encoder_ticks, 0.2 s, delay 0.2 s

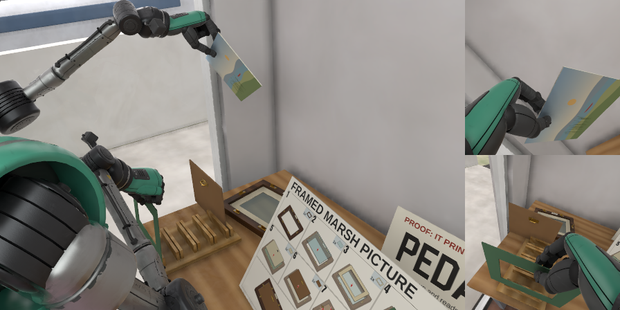R joints 25 13 -52 122 -9 -102 88, 413 20 196, 20 33 -92, 86 -50 1, 0, tips 15 39 123, 24 51 125, 6 50 125, -10 40 63, -21 40 56. L joints 83 13 -53 73 44 -54 22, 663 -62 504, 49 -27 -82, -70 44 -56, 0, tips 15 -38 124, 24 -51 125, 8 -50 125, -10 -43 56, -22 -42 51. Torso joints 385. Base. Camera -153 -583 714, 76 46 -46, 48 -87 -8
2333,2192,1454,3431,1947,885,3052,0,15,39,123,24,51,125,6,50,125,-10,40,63,-21,40,56,2995,2192,1442,2882,2549,1439,2301,0,15,-38,124,24,-51,125,8,-50,125,-10,-43,56,-22,-42,51,385,0,0,2048

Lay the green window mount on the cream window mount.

2416,2264,1549,3500,2043,949,2934,0,16,53,118,22,44,122,5,42,120,-10,40,59,-21,40,54,2994,2193,1442,2884,2549,1439,2302,0,15,-53,119,22,-44,123,5,-42,120,-11,-42,56,-21,-41,52,386,0,0,2048
